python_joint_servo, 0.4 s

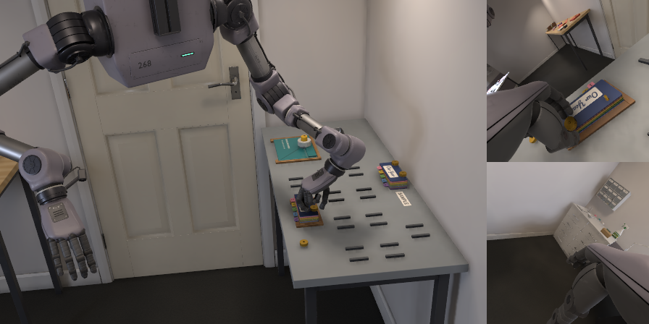R joints -49 58 135 5 -47 54, 304 -370 1028, 0 0 -100, 100 0 0, 96, tips 15 -12 123, 26 105 124, 5 106 125, -16 106 122, -40 102 103. L joints -12 26 96 58 -101 -118, 239 347 849, 0 0 -100, 52 85 0, 31, tips 15 -24 124, 23 -70 126, 5 -70 125, -11 -40 66, -27 -38 59. Torso joints 707. Base. Camera 1332 -520 1709, -78 45 -45, 53 84 -8
right.servo_j([-0.851, 1.007, 2.350, 0.086, -0.821, 0.947])
right.gripper.move(0.096)
right.move_thumb(0.015, -0.012, 0.123)
right.move_index(0.026, 0.105, 0.124)
right.move_middle(0.005, 0.106, 0.125)
right.move_ring(-0.016, 0.106, 0.122)
right.move_little(-0.040, 0.102, 0.103)
left.servo_j([-0.215, 0.461, 1.675, 1.019, -1.763, -2.055])
left.gripper.move(0.031)
left.move_thumb(0.015, -0.024, 0.124)
left.move_index(0.023, -0.070, 0.126)
left.move_middle(0.005, -0.070, 0.125)
left.move_ring(-0.011, -0.040, 0.066)
left.move_little(-0.027, -0.038, 0.059)
torso.move(0.707)
base.move(0.000, 0.000, 0.000)

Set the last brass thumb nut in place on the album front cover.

right.servo_j([-0.851, 1.009, 2.350, 0.085, -0.820, 0.949])
left.servo_j([-0.255, 0.515, 1.766, 1.108, -1.701, -1.893])
left.gripper.move(0.033)
left.move_thumb(0.015, -0.023, 0.124)
left.move_index(0.023, -0.071, 0.126)
left.move_middle(0.005, -0.071, 0.125)
